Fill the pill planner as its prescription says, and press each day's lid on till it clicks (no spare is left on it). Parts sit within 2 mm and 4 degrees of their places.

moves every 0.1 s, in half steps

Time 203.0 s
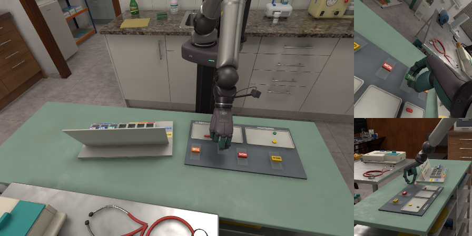C545 R538634353500600500484500401014t515531625i524560626m507561626r490542557l478541552e549513433

R398484578500496500500
R394494582500494500500
R391498585
R388500580501494499500e379480539
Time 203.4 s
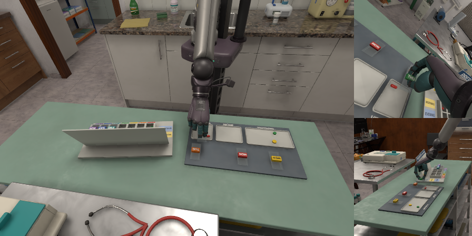C545 R522633365499600500487500401014t515531625i524560626m507561626r490542557l478541552e531507439

R385498574500494497500e372486547
R379498566500494497500e363496554
R376498558500494500500e353504565
R371500548500494500500e344518575
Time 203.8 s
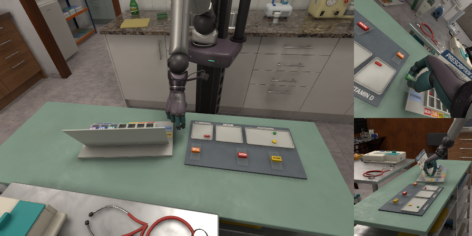C545 R499633378500600500491500400014t515531625i524560626m507561626r490542557l478541552e509505448

R368500537500494500500e334534590
R366500527
R362498519500496500500
R362498511499496499500i500496499m499496498
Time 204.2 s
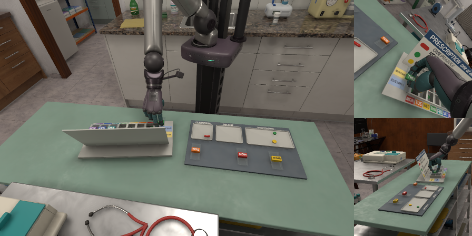C545 R477634382500600501494501400014t515531625i524560626m507561626r490542557l478541552e481513464

R358496502499494499500
R361496499
R365496498497496500500
R377496497
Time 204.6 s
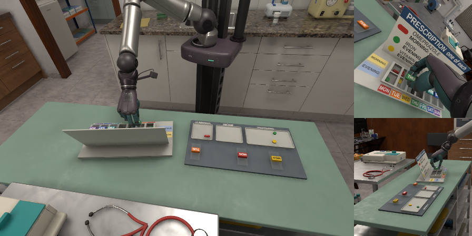C545 R452633382501600500497500400014t515531625i524560626m506560625r490542557l478541552e458534484

R392498497
R413502498500498500500
R438508498
R462510498
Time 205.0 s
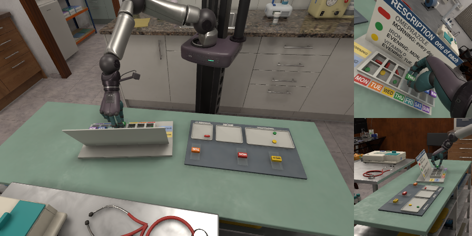C545 R437634382501600500498500400014t515531625i524560626m506560625r490542557l478541552e453546488

R482506500
hold
hold
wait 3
R504498498
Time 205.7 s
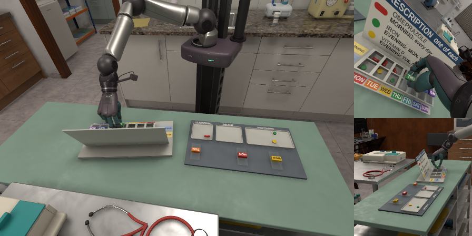C545 R436635381501600500498500400014t515531625i524560626m506560625r490542557l478541552e452548488

hold
hold
hold
R503512503
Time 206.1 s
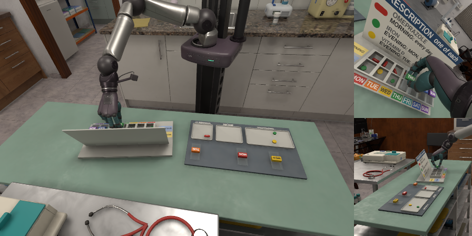C545 R436635381501600500498500400014t515531625i524560626m506560625r490542557l478541552e452548488

R503524503500502503500
R503530503
R501526501
R501520501500500500500
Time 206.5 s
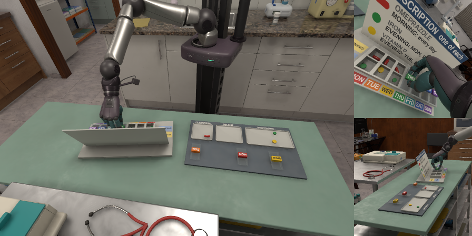C545 R436640381500600500497500400014t515531625i524560626m506560625r490542557l478541552e452549487

R501518501
R501518501
R501524501
R501530501
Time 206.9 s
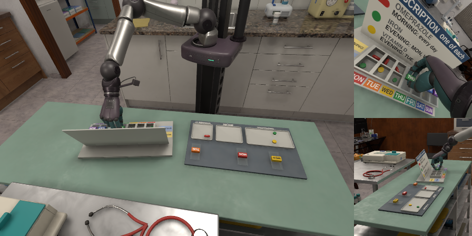C545 R436640381500600500497499400014t515530625i524559626m506560625r490542557l478541552e452550486

R503534503i499496499
hold
R502532504
R502524504
R502514504
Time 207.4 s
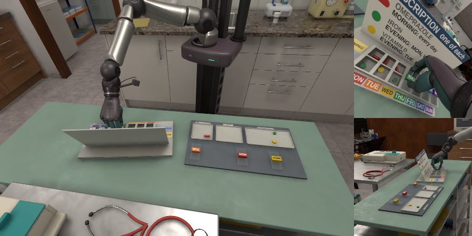C545 R436640381500600500497500400014t515530624i524559626m506560625r490542557l478541552e452550486

R502506504
R502498504
R502494504
R503490503
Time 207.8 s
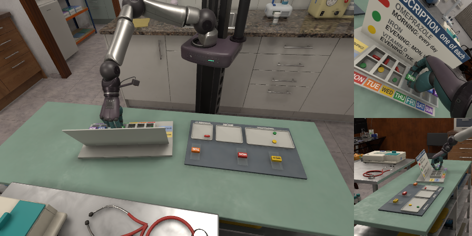C545 R436640381500600500497500400014t515531625i524559626m506560625r490542557l478541552e452550486

hold
R501492501
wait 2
Rt501507499m500497499
Rt500502500i500499500m500499500
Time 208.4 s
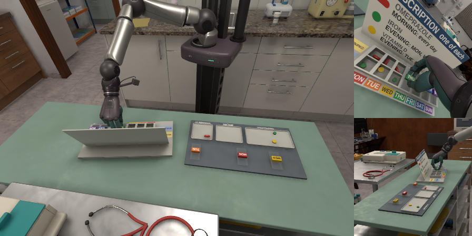C545 R436640381500600500497500400015t515531625i524560626m506561626r490542557l478541552e452549486

Rt500499500i500501500m500501500
R501492501t500497500i500503500m500503500
R501480501t500495499i500505499m500505499
R506466503t500494499i500508499m500506499r500499504l500500502
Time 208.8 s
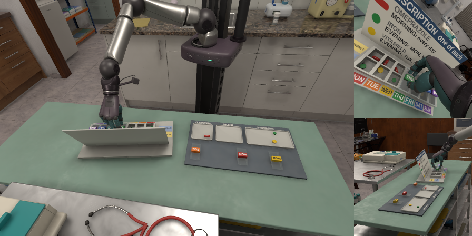C545 R436638381500600500497500400022t515527625i524564626m506564625r490542557l478541552e452549487

R527452503t500497500i500506500m500505500l500500503
R553448504i500503500l501498505
R588460504t501501500r500500502l500499503e528430496
R612478507500502500500r500500502e539420481
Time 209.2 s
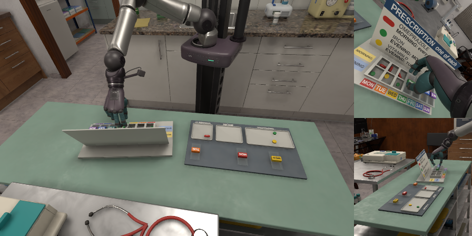C545 R446630382500600500497500400028t515525625i524568625m506568625r490541562l478540557e455539487

R631492507r500500502l500500502
R636498507500504500500r500500502
R638500505500504500500r500500502
R638500502r500500502l501500501
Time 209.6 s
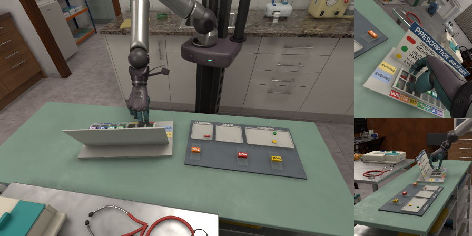C545 R469630382499600500495500400028t515525624i524568625m506568625r490541564l478540558e467522478

R636500498501504499500
R633498493501504499500
R631498486r500499501l500499501
R632496479500504500500
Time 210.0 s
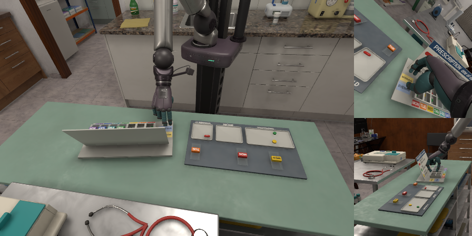C545 R489630381500600500493500400028t515525624i524568625m506568625r490541565l479540559e492507460

R633496471500504500500
R631496467499504501500
R630498463500504500500
R631498459500504500500
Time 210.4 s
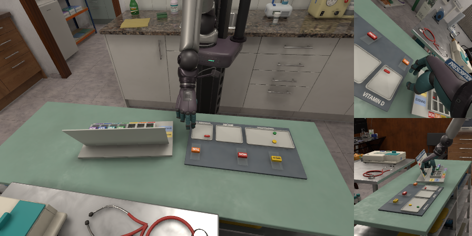C545 R511630375500600500490500400028t515525624i524568625m506568625r490540566l478539560e519502447

R629498455500504500500
R629498452
R628498450499504501500
R626500449500504500500
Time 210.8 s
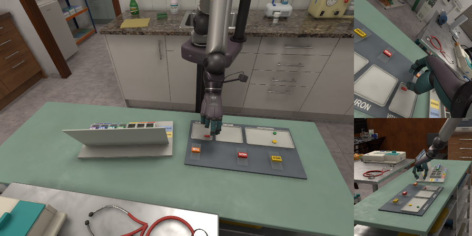C545 R536630365500600500488500401028t515525624i524568625m506568625r490540566l478539560e542504442

R626498446500504500500
R624498445500504500500
R623498446
R623498446497504500500
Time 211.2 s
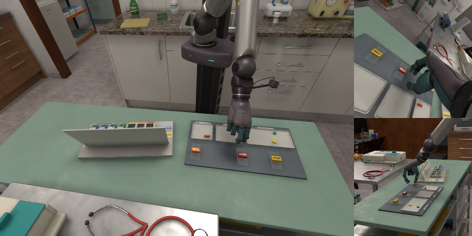C545 R558630355500600501485501401028t515525624i524568625m506568625r490540566l478539560e561510441

R620498447
R617498447
R608500452500502500500
R594502458
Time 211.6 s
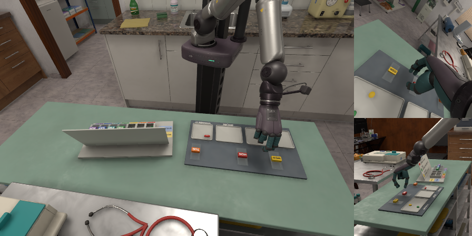C545 R578630346500600500484500401028t515525624i524568625m506568625r490540566l478539560e575518440

R573506469
R551512479
R528510487
hold
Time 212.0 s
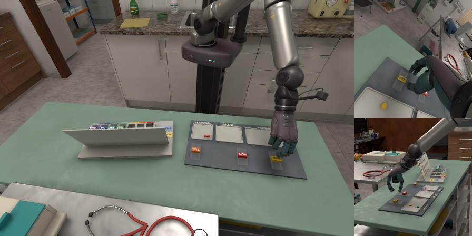C545 R587632342500600500483500401028t515525624i524568625m506568625r490540566l478539560e581525439

hold
R499498504
hold
R500500503
R501510501
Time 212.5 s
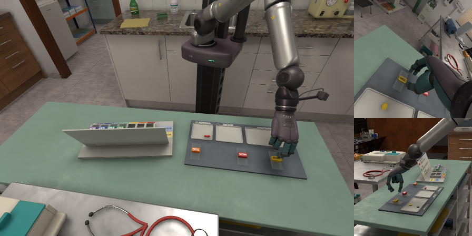C545 R587632342500600500483500401028t515525624i524568625m506568625r490540566l478539560e581525439

R504524498
R506538500
R507546498500498500500
R504548501
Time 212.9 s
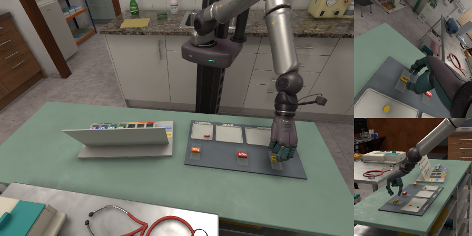C545 R588638341500600500484500401028t515525624i524568625m506568625r490540566l478539560e583529437

R501544501
R500534503
R500524503
R500514503
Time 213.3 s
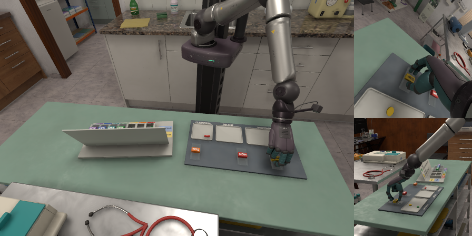C545 R588645341500600500484500401028t515525624i524568625m506568625r490540566l478539560e584534435

hold
hold
Rt500505500i500495500m501495500
hold
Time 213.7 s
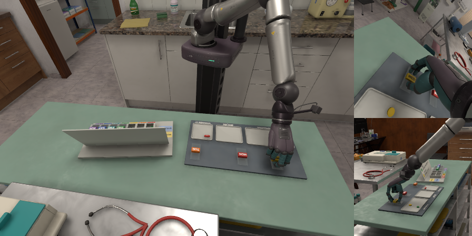C545 R588645341500600500484500401027t515526624i524567625m506568626r490540566l478539560e585534435

Ri500494500m500495500
Rt500505500i500494500m500494500
Ri500494500m500495500
Rt500505500i500494500m500494500
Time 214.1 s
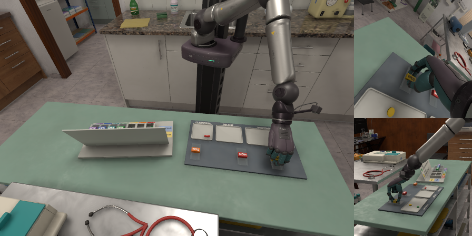C545 R588645341500600500484500401016t515530625i524561626m507561626r490540566l478539560e585534435

Rt500503499i499498499m500499499
Rt500508497i499497498m499497498r500501498l500501498
Rt501509497r500500497l501500497
Rt501510498i499495499m500496499
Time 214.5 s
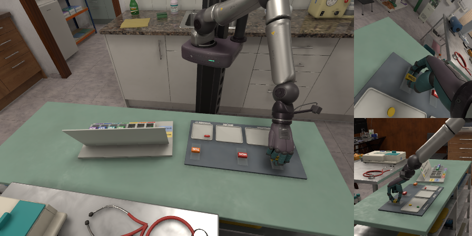C545 R588646341500600500484500401014t515531624i524560625m506560625r490540564l479539558e585534435

Rt501509498m500496499r500500497l501501497
Rr500500497l501500498
Rl500500498
Rr500500497l500500498
hold
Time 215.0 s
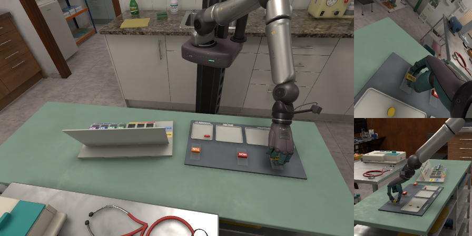C545 R588645341500600500484500401014t515531625i524560626m506560626r490540560l479540554e585534435

R497488503
R497474503r500501498l500501499
R493452505
R485436508
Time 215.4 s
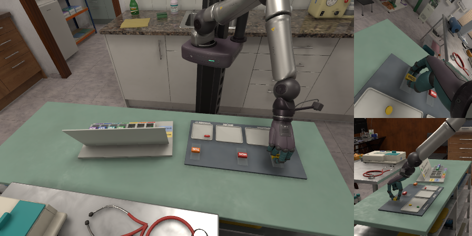C545 R588641341500600500484500401014t515531625i524560626m506560626r490541558l479541553e584532436

R457440521r499501499l500501499
R425454535
R398474551500498500500
R384486557500496500500
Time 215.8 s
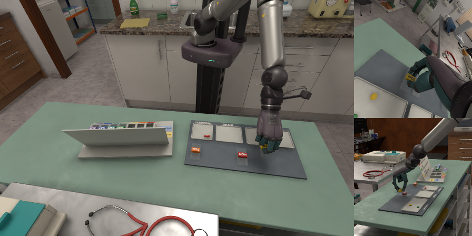C545 R577634346500600500484500401014t515531625i524560626m506560626r490542557l478541552e577521438

R380496559
R377498559500496500500
R379498561500496500500
R379498561500496500500
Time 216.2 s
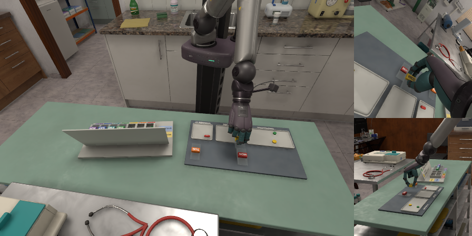C545 R554633357500600500487500401014t515531625i524560626m506560626r490542557l478541552e562513439

R380498559500496500500
R379498558500496500500
R379498558500496500500
R377498559500496500500
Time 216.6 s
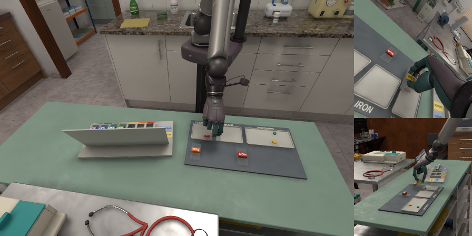C545 R533633367500600500490500401014t515531625i524560626m506560626r490542557l478541552e544507440

R379498558500496500500
R377498556501496499500e374488527
R375498552501496499500e370494534
R372498547501496499500e362500543
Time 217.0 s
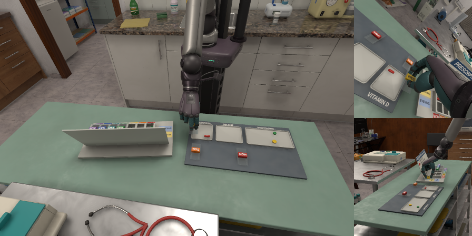C545 R514633376500600500492500400014t515531625i524560626m506560626r490542557l478541552e522504444

R369498538500496500500e353510554
R369500533500496500500
R374500524499496499500
R381500519
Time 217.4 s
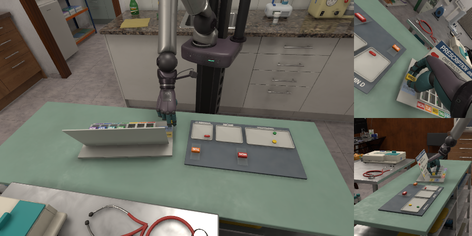C545 R490634381500600501495501400014t515531625i524560626m506560626r490542557l478541552e496507455

R379498510499498499500
R373498504499498501500e333602624
R367494499497498500500e351620622
R367494499497498500500
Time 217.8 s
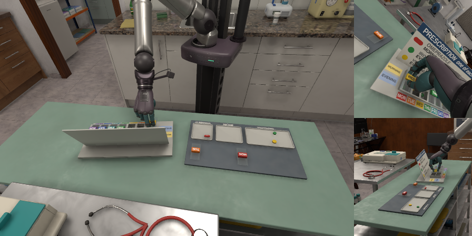C545 R468634382500600500497500400014t515531625i524560626m506560626r490542557l478541552e468522475

R378496498499498499500
R394498496
R416502498
R439508496
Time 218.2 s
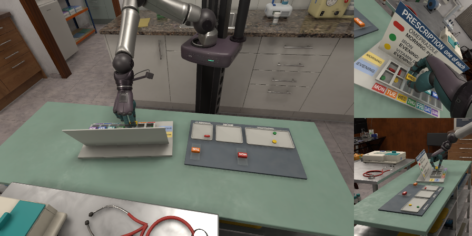C545 R450634381501600500497500400014t515531625i524560626m506560626r490542557l478541552e455539486

R463510499
hold
hold
R500498500
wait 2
